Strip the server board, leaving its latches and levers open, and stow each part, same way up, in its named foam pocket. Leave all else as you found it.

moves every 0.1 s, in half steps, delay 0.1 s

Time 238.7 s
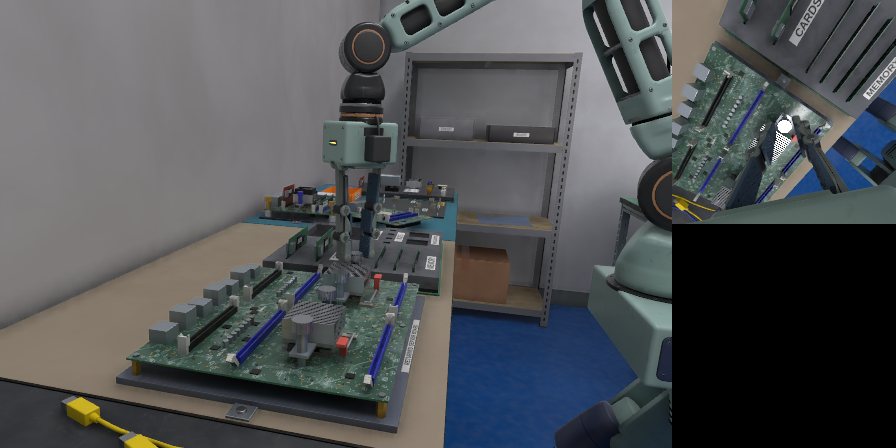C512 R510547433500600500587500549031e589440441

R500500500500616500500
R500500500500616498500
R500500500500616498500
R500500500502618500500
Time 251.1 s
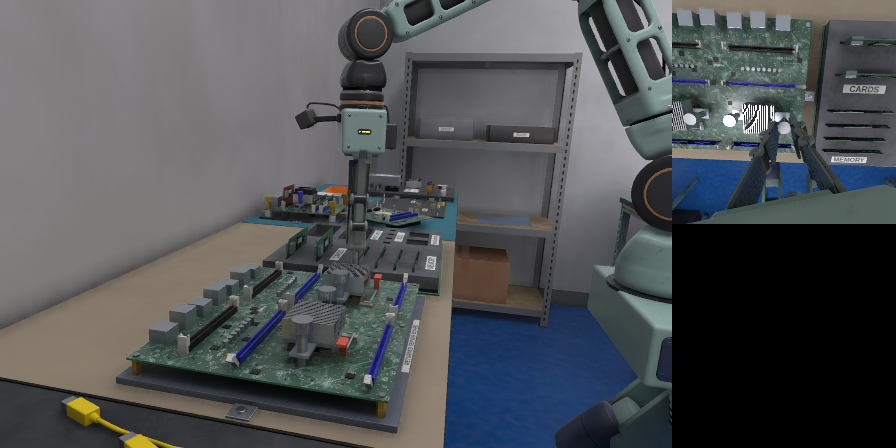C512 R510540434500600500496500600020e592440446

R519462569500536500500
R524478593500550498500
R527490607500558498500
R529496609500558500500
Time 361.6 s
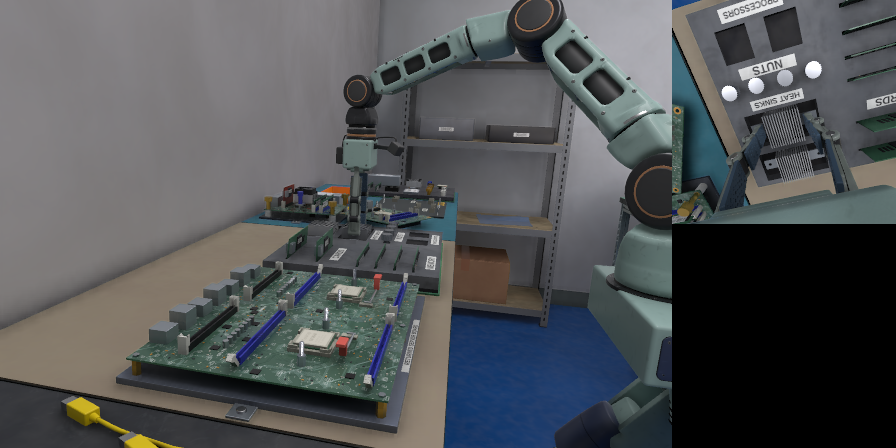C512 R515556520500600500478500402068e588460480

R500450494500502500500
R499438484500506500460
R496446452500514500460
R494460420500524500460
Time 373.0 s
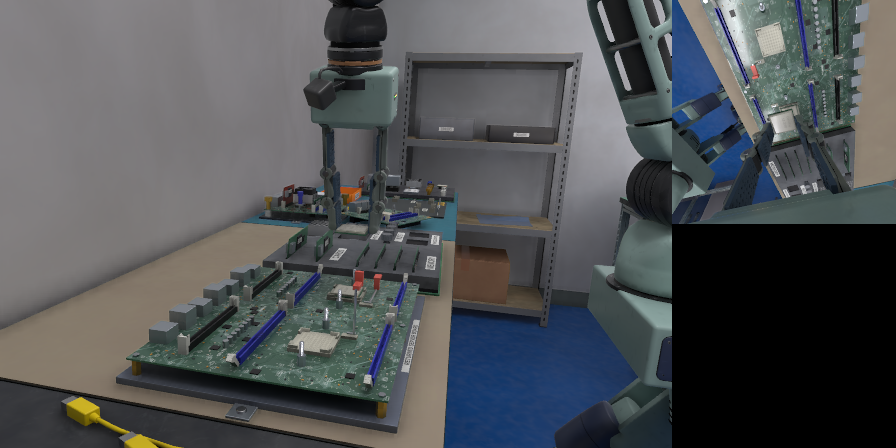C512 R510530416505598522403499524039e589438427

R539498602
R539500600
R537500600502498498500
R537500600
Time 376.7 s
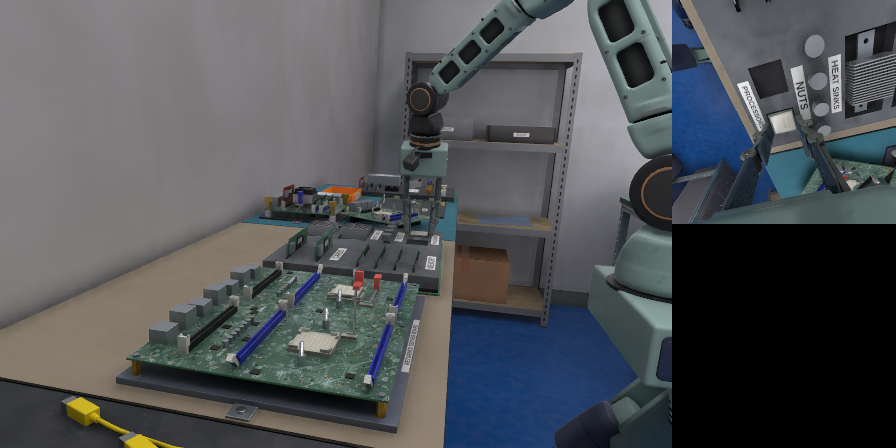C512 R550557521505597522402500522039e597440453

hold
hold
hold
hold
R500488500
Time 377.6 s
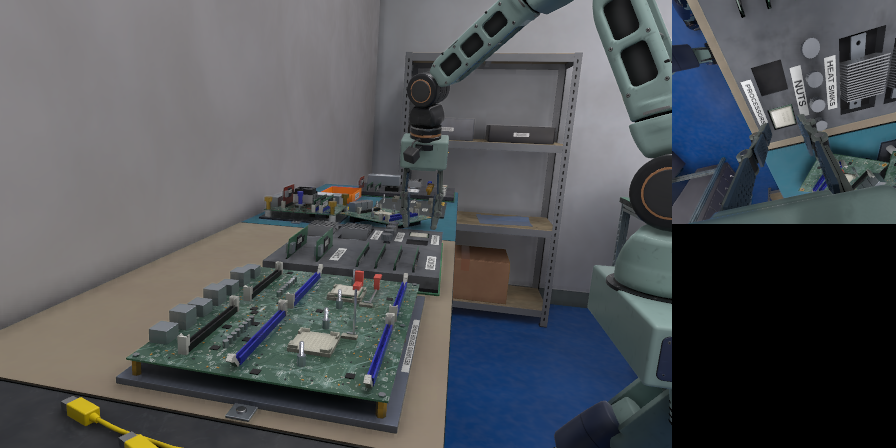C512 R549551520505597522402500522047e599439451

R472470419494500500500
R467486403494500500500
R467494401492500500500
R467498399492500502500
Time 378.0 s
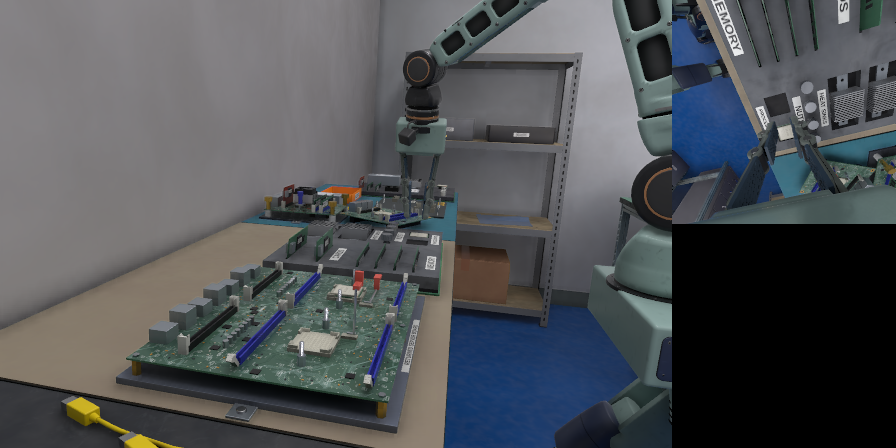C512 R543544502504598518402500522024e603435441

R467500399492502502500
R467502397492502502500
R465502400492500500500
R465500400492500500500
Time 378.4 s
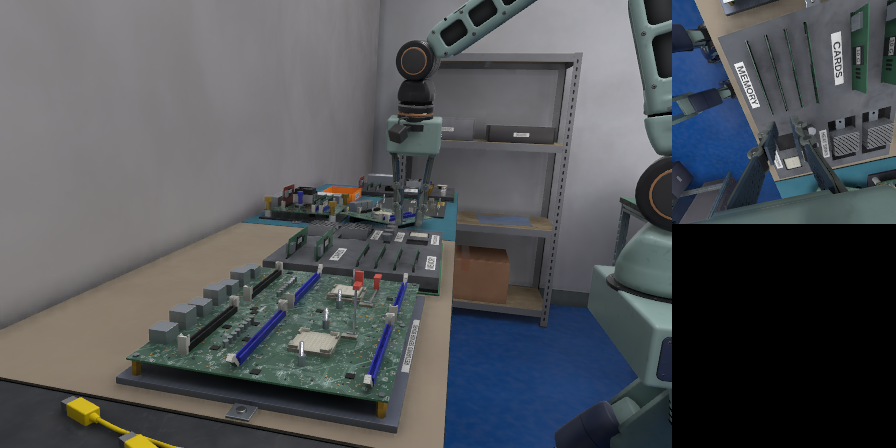C512 R537544482503599514403499523024e604434437

R467500399492500502500
R467500399492500502500
R467500401492502502500
R465500400492502502500
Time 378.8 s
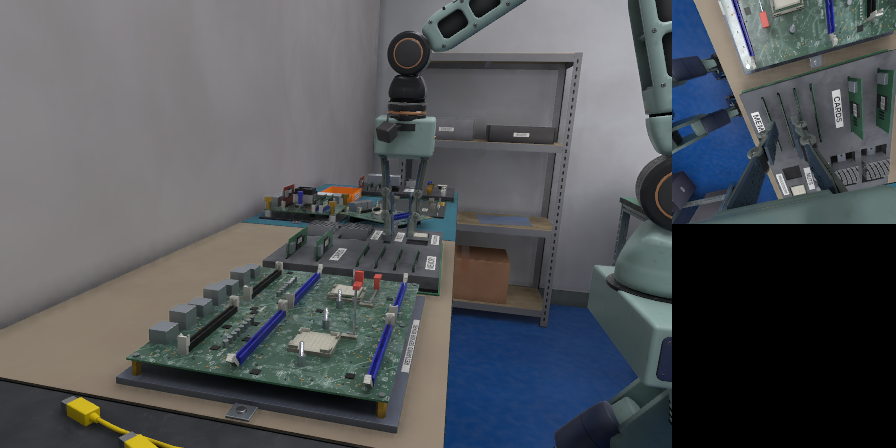C512 R530544460502600509403500523024e603434433

R467502399492500502500
R467508401492500502500
R467518403492500500500e472508501
R474532425492500500500
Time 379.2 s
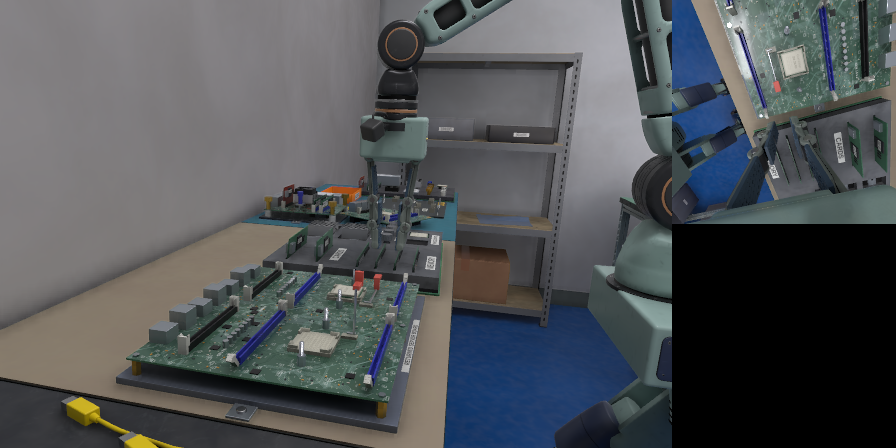C512 R522545438500600504403500523024e600435431

R481542447
R491540472
R498530492498500502500
R502516502
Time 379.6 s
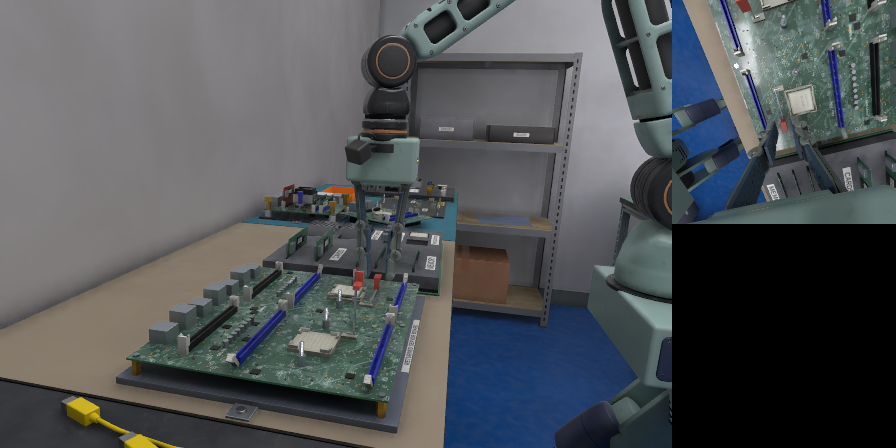C512 R518553426501600501403500523024e592437432

hold
hold
R500498500500500500476
hold
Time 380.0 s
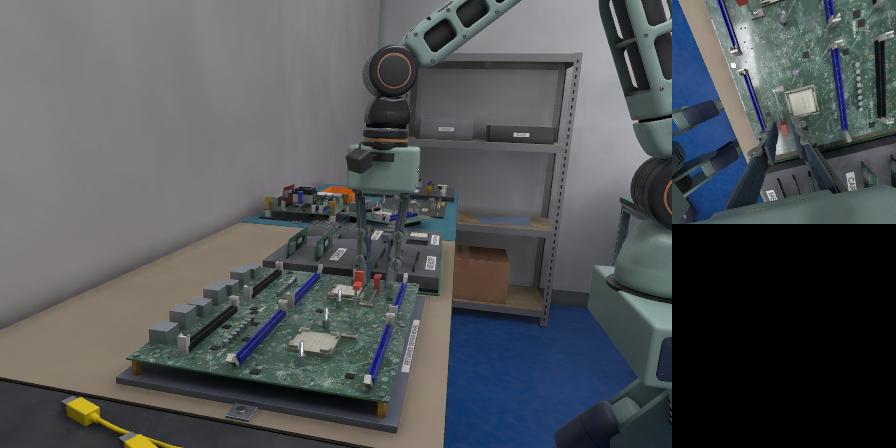C512 R518555426500600500403500524024e592438432

hold
hold
hold
hold
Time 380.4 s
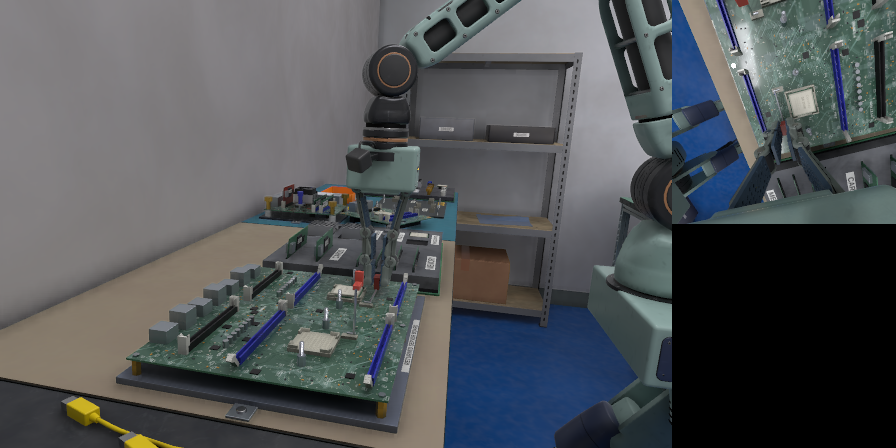C512 R518555426500600500403500524009e592438432

hold
hold
hold
hold
R498490496
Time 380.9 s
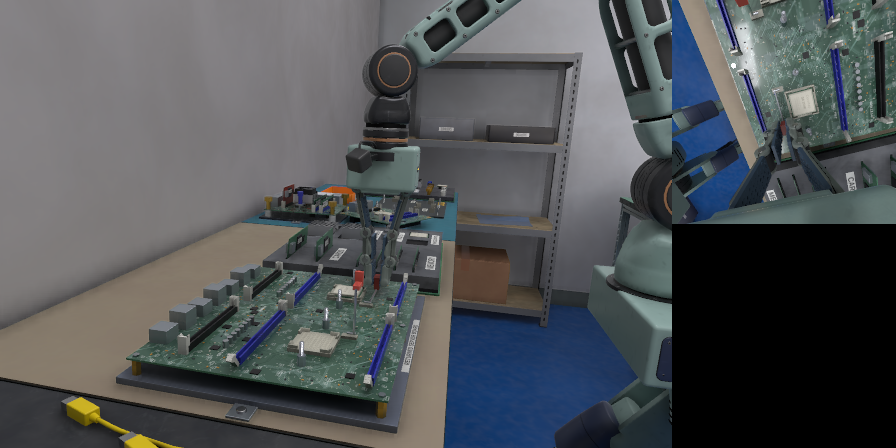C512 R518555426500600500403500524008e592438432

R498480492
R495464482
R493450470
R490452462
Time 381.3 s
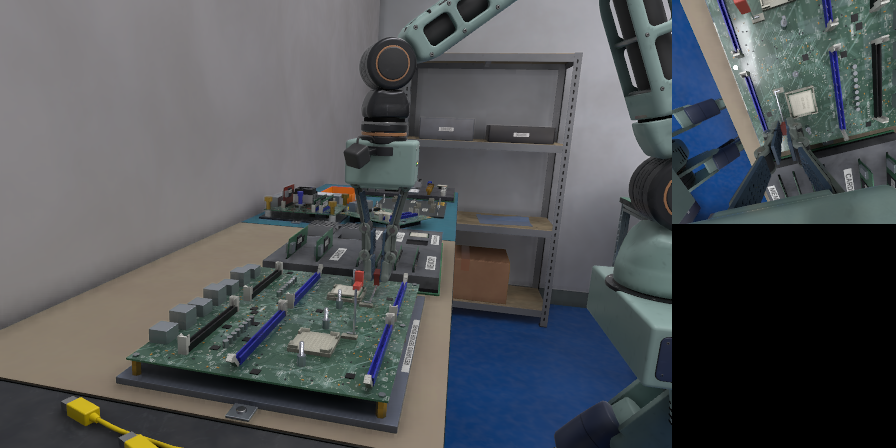C512 R518551424501600503403500524009e592438431

R488464459
R488472451
R485480447
R486492449
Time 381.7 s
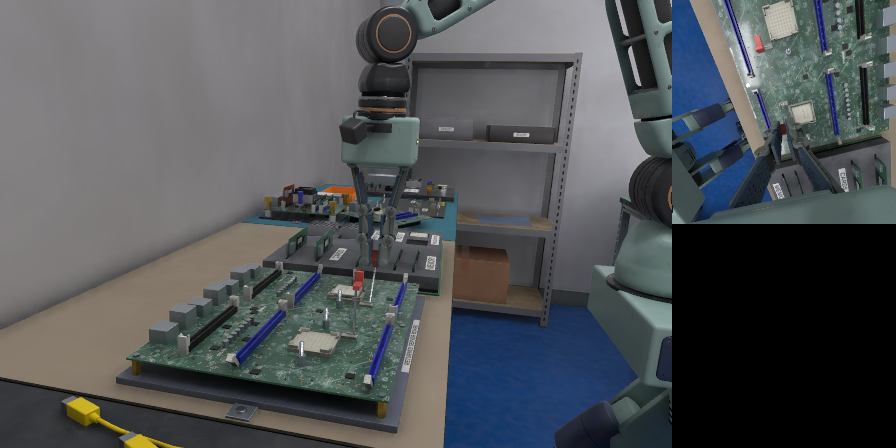C512 R516545417501600503403500524009e593437429

R485496443
R488504457
R490506458
R493506472
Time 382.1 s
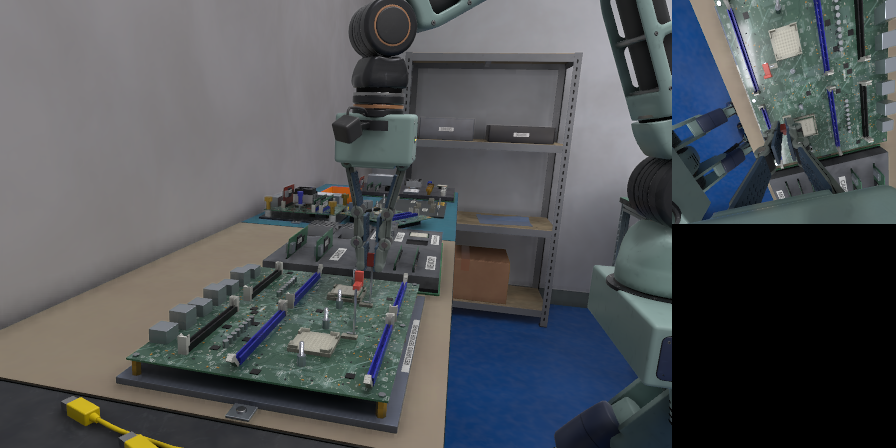C512 R514544409501600504403500524009e590438427

hold
R495502484
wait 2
R497500488
R498500492494500502515
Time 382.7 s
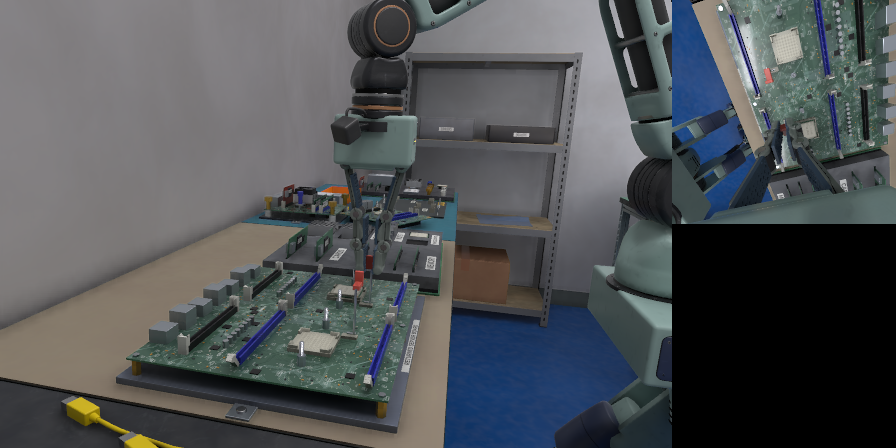C512 R514544408501600503403500524008e590438427

R498500494
hold
hold
hold
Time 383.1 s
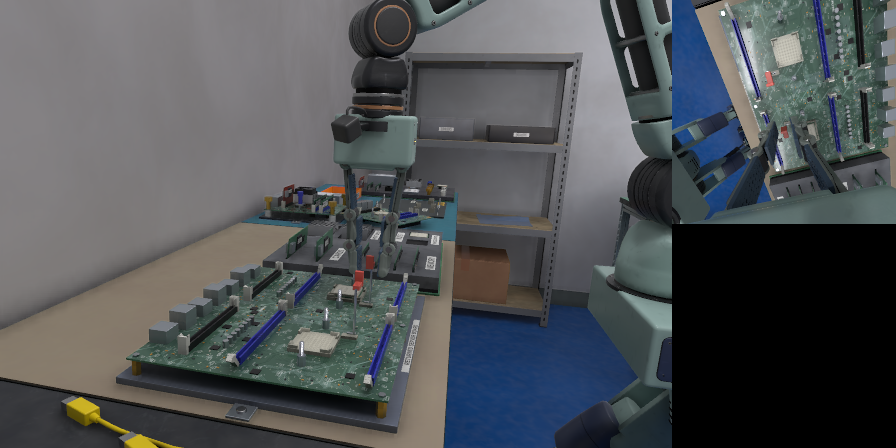C512 R513544407500600501403500524024e590438427

hold
R502502510500500500521
R505502522
R510504540
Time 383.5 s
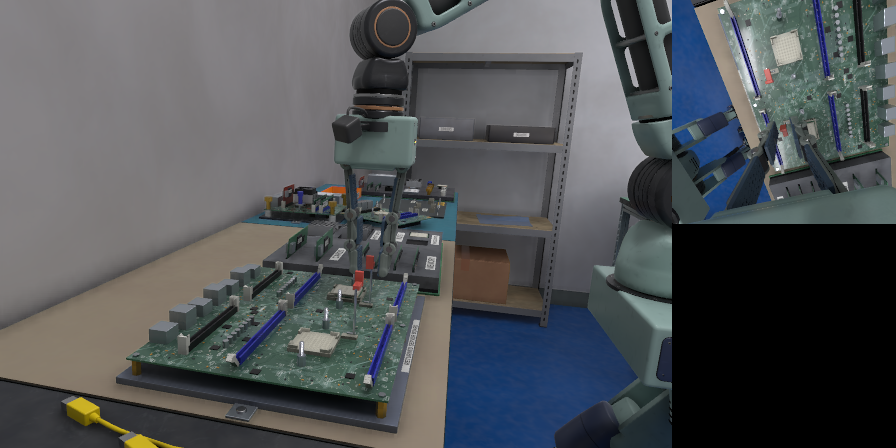C512 R514545409500600500403500524027e591438427

R510508552498500500500
R496512548490500502500
R478514535480500505500
R465522524474500507500
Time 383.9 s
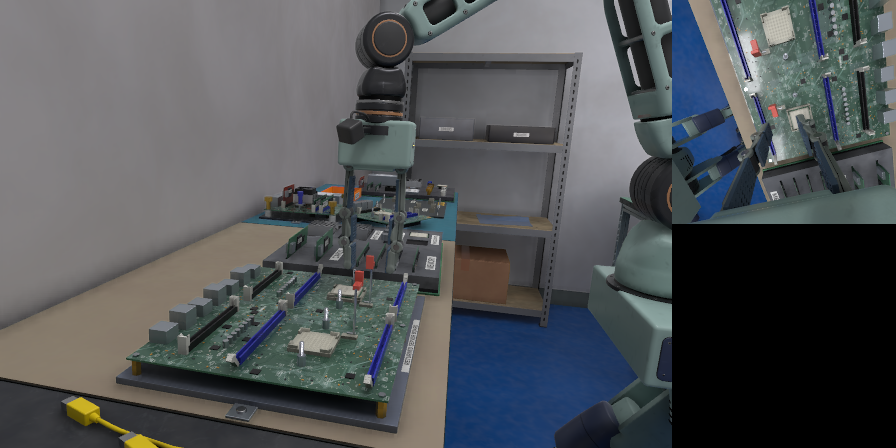C512 R514547418498600495403500524044e593437430

R459528516472500507500
R470526507480500505500
R488522501
R498514498
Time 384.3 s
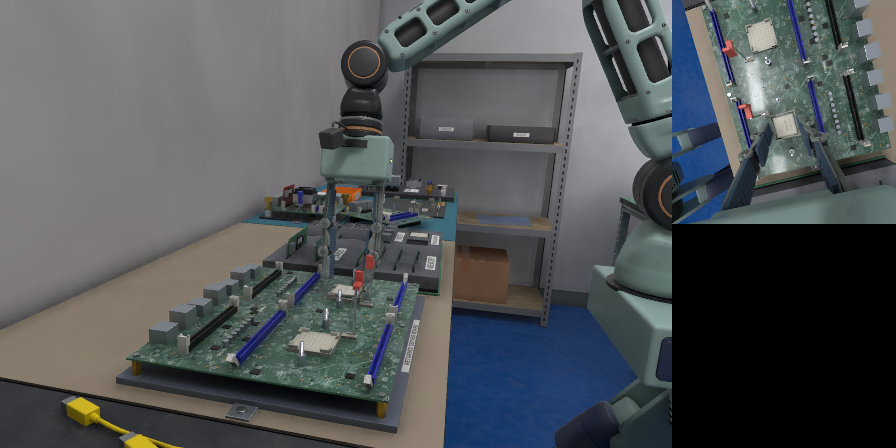C512 R507553421495597478403500524044e586441437

hold
R500500500
hold
hold
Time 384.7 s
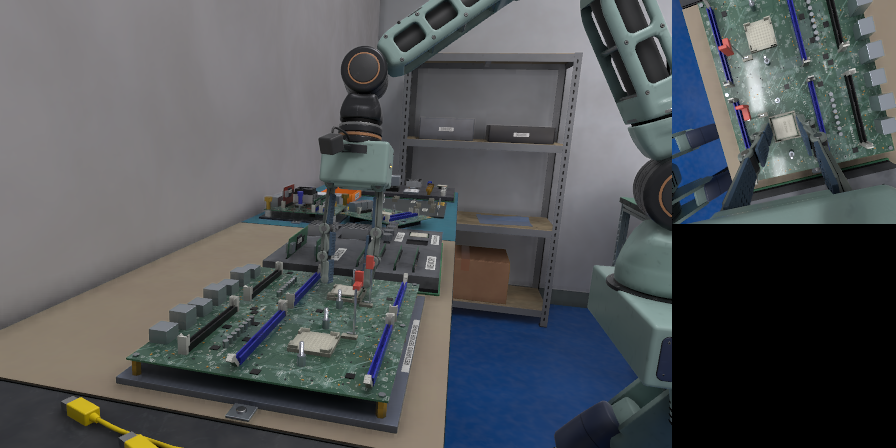C512 R507553421494598479403500524044e586441437

R500506500
R500512500e494504510
R500514500
R500512502
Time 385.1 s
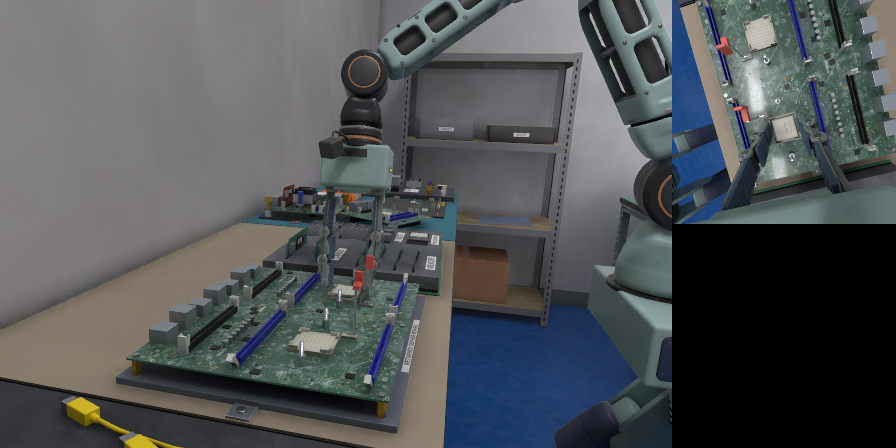C512 R507555421494598479403500524044e586441438

R500508500
hold
R500502500
hold
R500502500500500500460
R500502500500500500460
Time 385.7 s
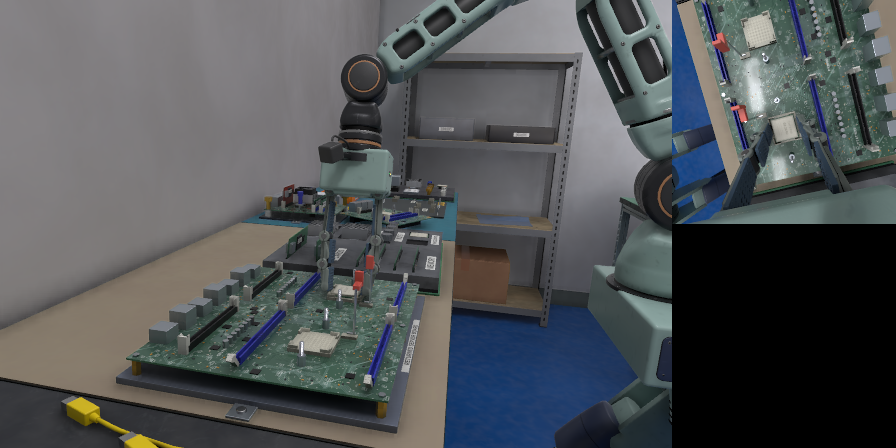C512 R507556421494598479403500524044e585441439

R500502500500500500460
R500502500500500502490
R500502500500500502490
R500502500500500500490
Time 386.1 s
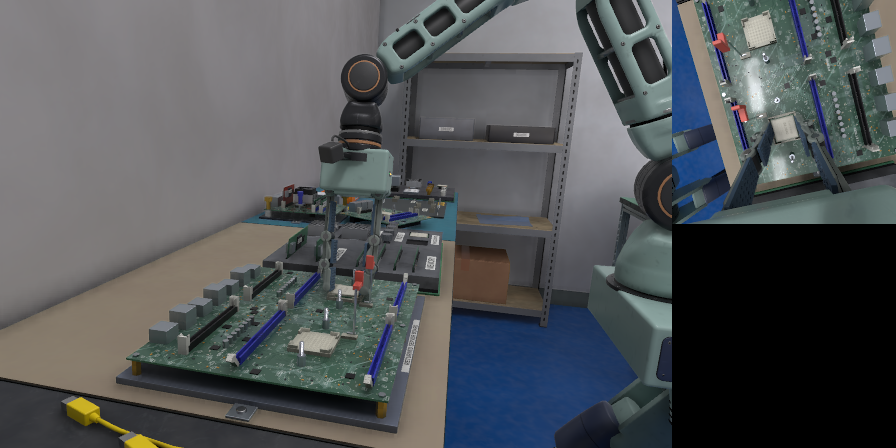C512 R507556421494597479403499524039e585441439

hold
hold
R500492500
R500482502
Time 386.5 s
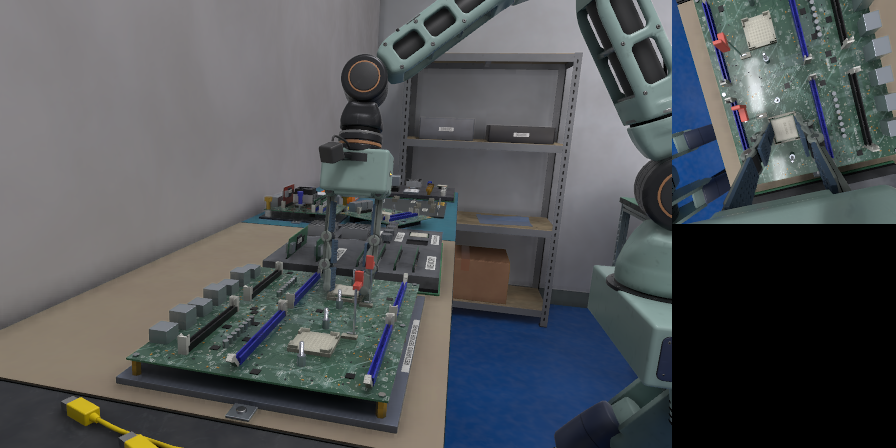C512 R507556421494597478403500524039e585441439

R502464506
R509452518
R520454547
R534464575
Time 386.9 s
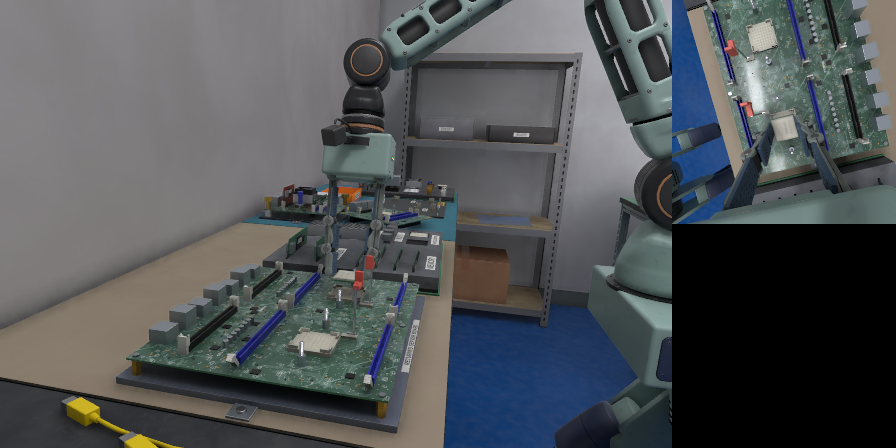C512 R508548424494598479403499524039e591438438

R542480590
R547492598500498500500
R547498598
R547500600
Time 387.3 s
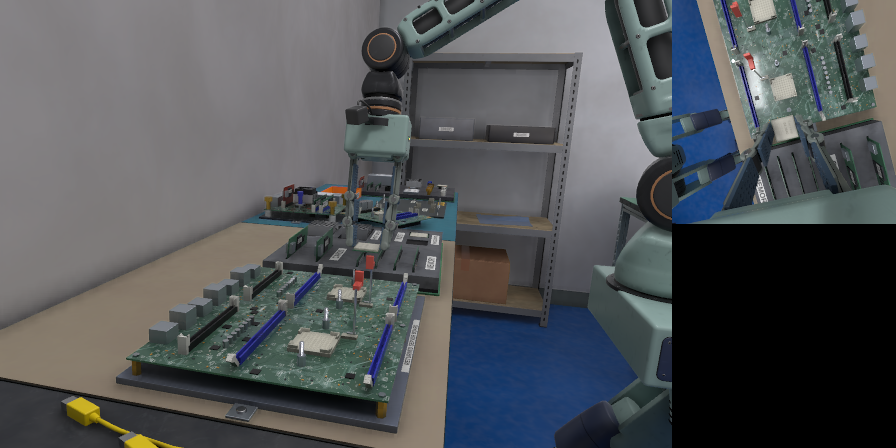C512 R516544441494597478403499523039e597437439

R547500602
R547500602
R547500600
R547502600502498498500
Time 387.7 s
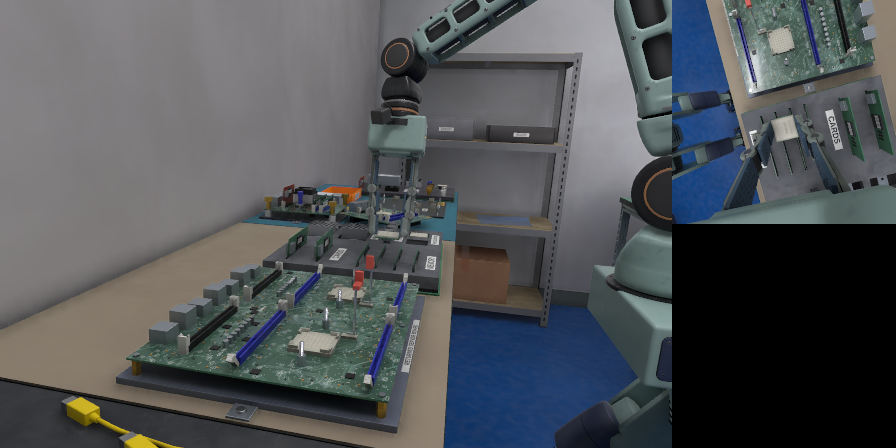C512 R527544463494597478403499523039e601436443

R545500600
R547500600
R547506598
R544516594e500516548
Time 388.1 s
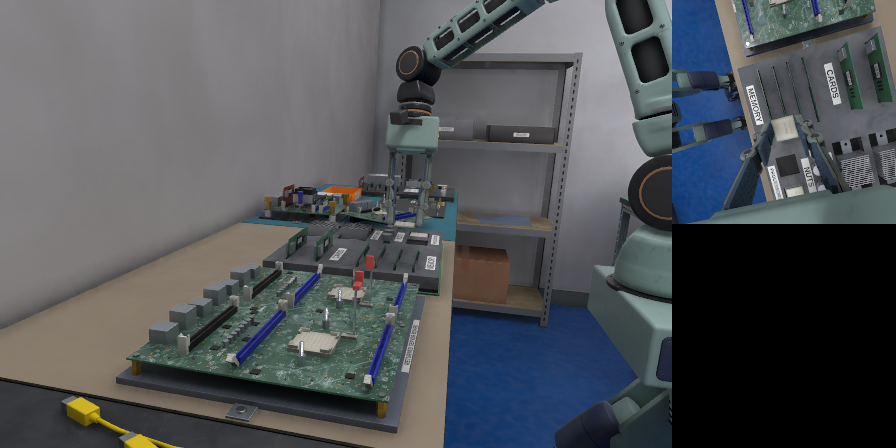C512 R537544485494597478402499522039e601438450

R536532578
R527542557
R513542529
R504532510
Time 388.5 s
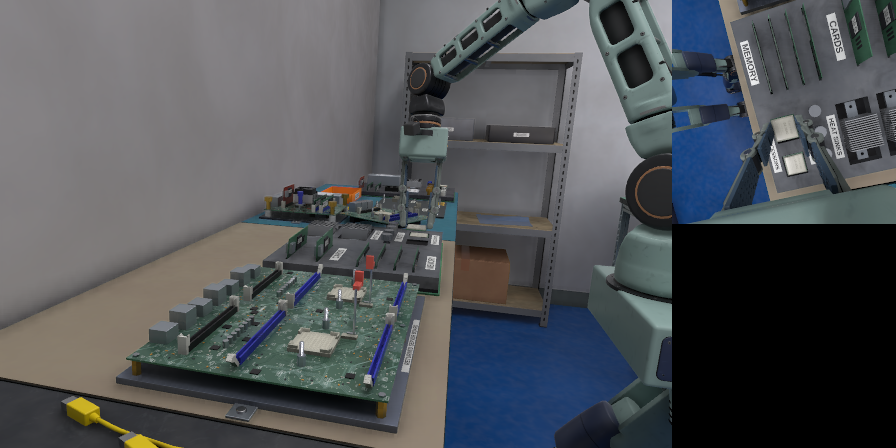C512 R545551503495597478403500522039e600442461

R500518500
R500504500500498500500
hold
hold
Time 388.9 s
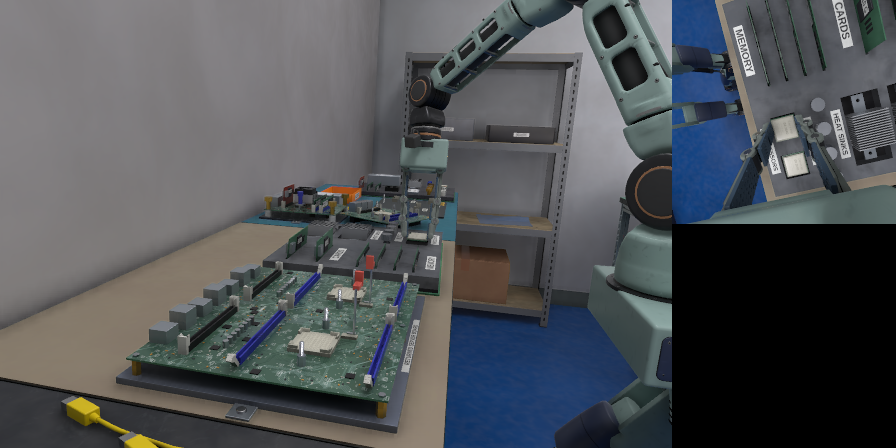C512 R546554504495597478402500521039e599443462

R498504498
R498508498
R500510500
R500508500
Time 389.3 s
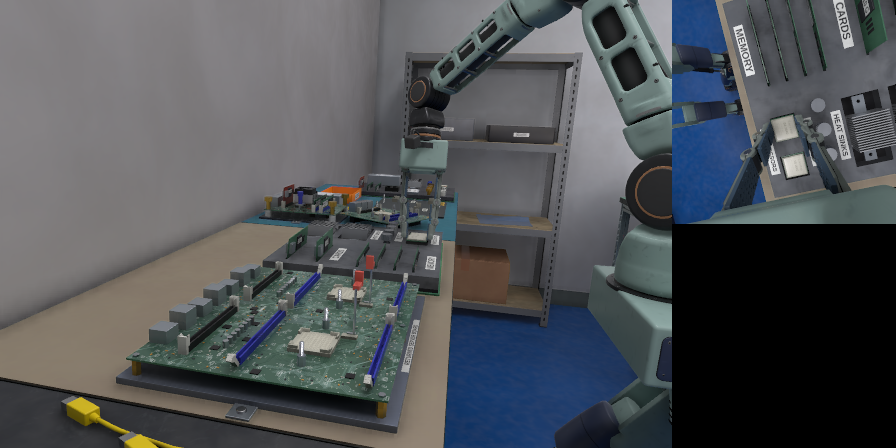C512 R545555503495597478402500521039e599443462

hold
R500502500
hold
hold
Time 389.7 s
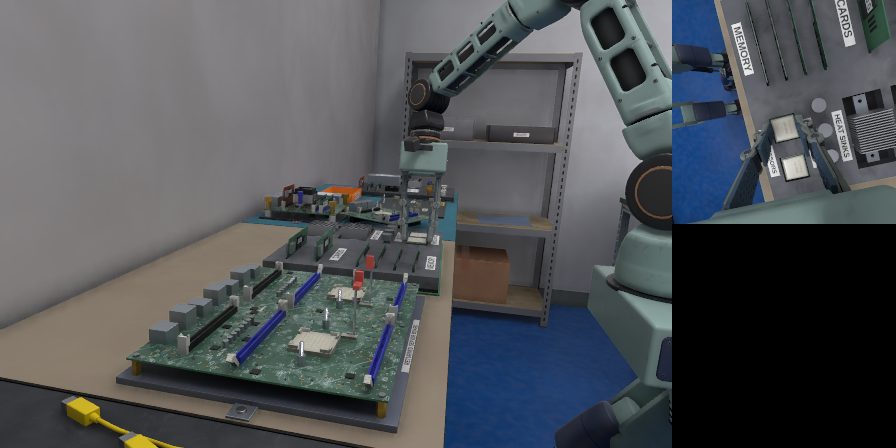C512 R545556504495597478402500521039e599444463

R500500500500502500510
R500500500500502500508
R502500500500500500500
hold
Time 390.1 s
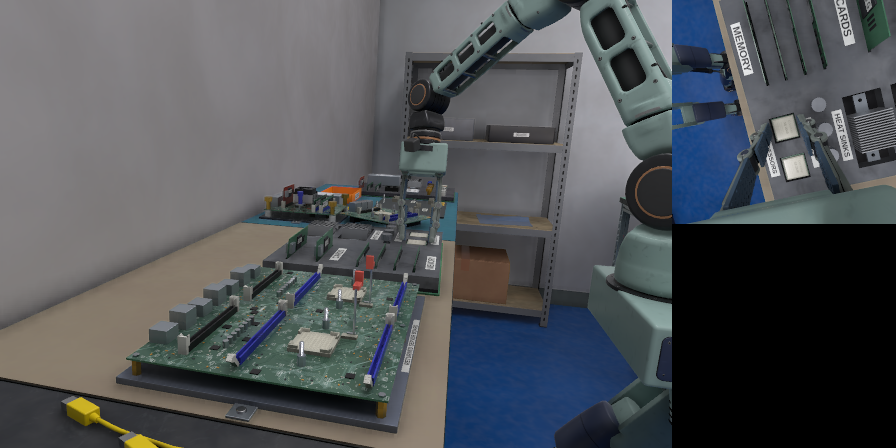C512 R546556504495597478402500522047e599443463

R500500500
hold
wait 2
R500490500
R500478500
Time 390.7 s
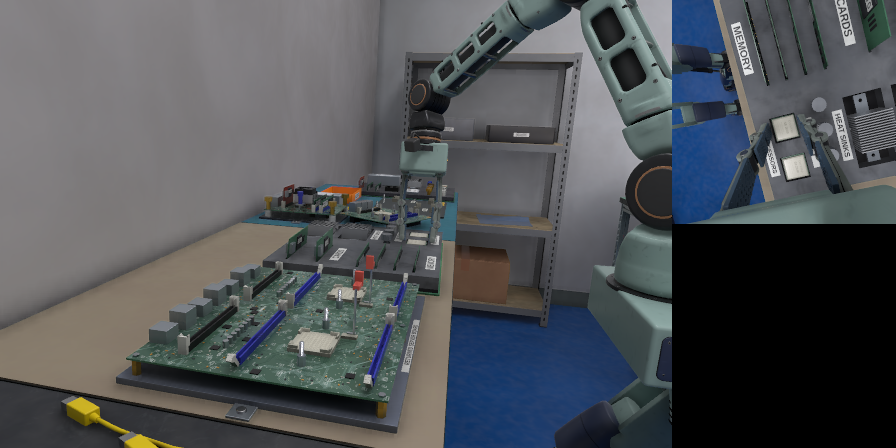C512 R546556504495597478402499522047e599443463

R500458500
R500442500500500500540
R500430500500500500540
R500428500500500500540
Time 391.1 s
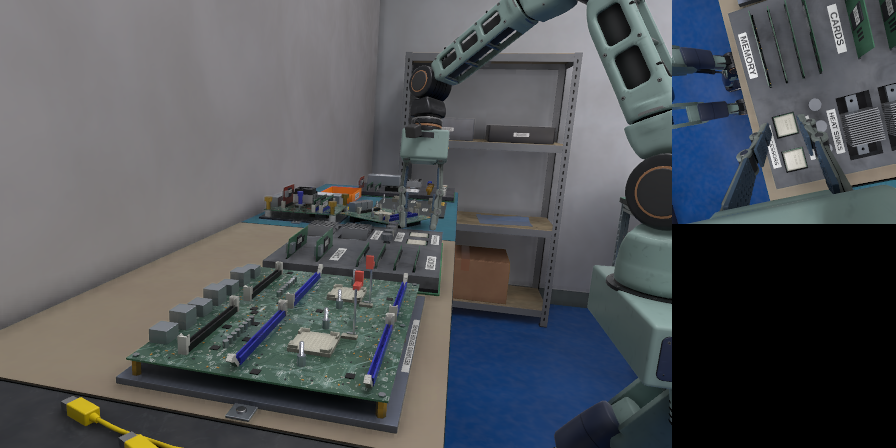C512 R546548504494597478402499522047e601441459

R498428500500500500540
R500436500500500500540
R500456500498500500529
R500472500
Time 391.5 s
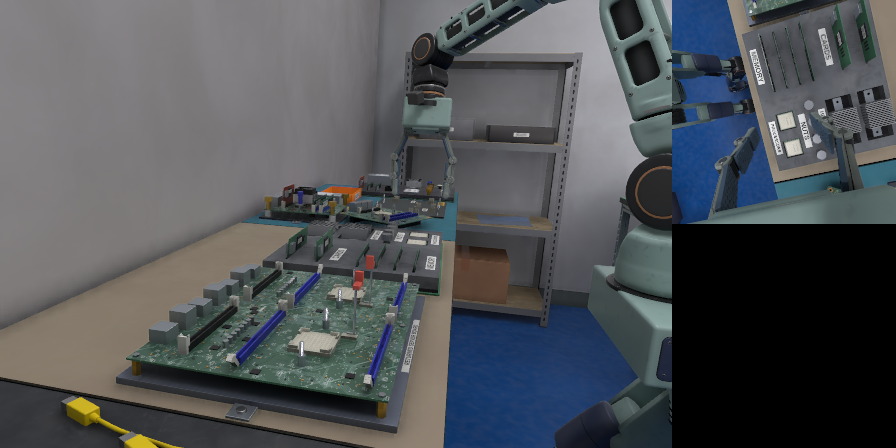C512 R546531503494598479402499522102e604439454

hold
R500498500
hold
hold
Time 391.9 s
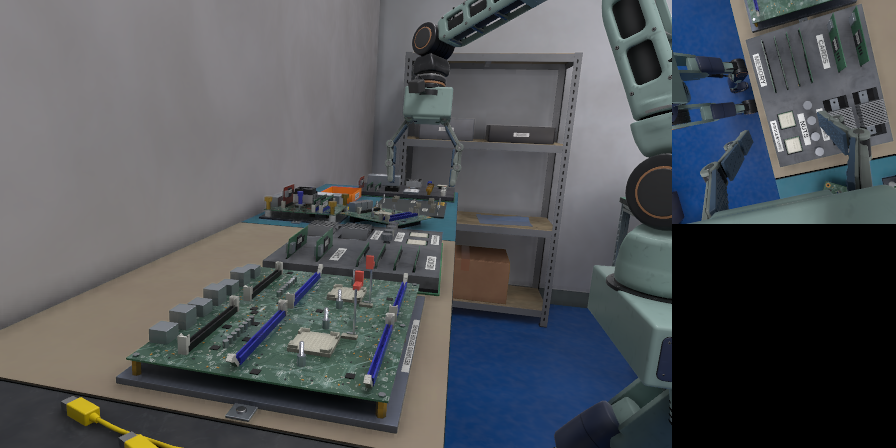C512 R546529503494597478402499522110e604439454

hold
hold
hold
hold
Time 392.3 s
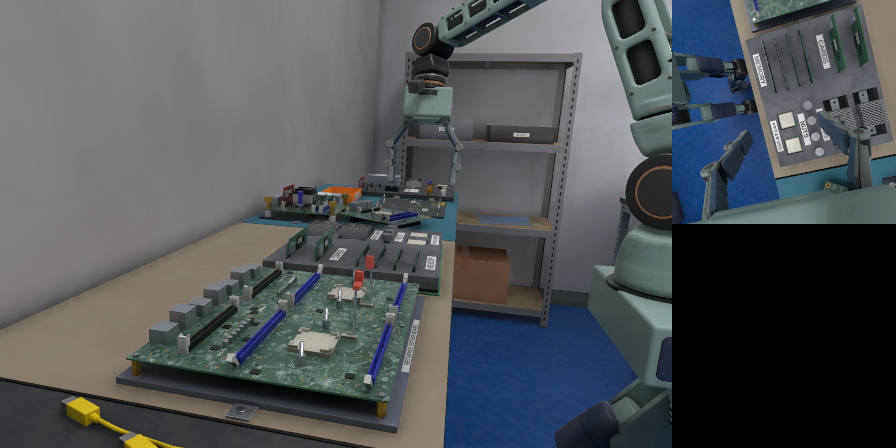C512 R546529503494597478402499522110e604439454

hold
hold
hold
hold
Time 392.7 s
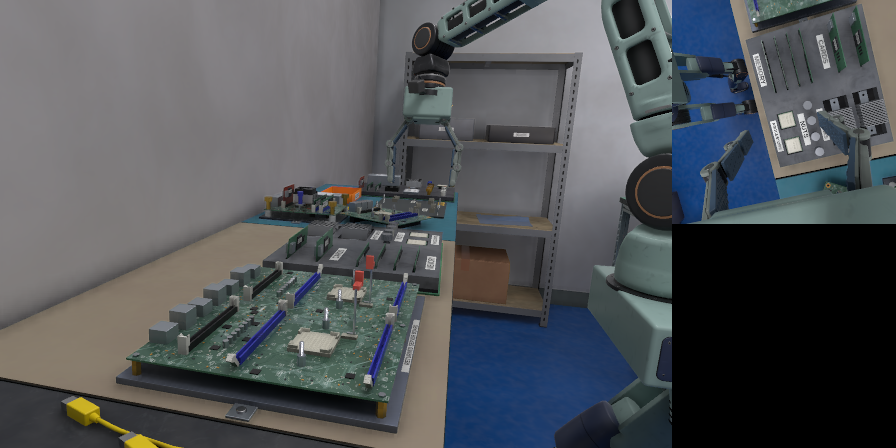C512 R546529503494597478402499522110e604439454

done
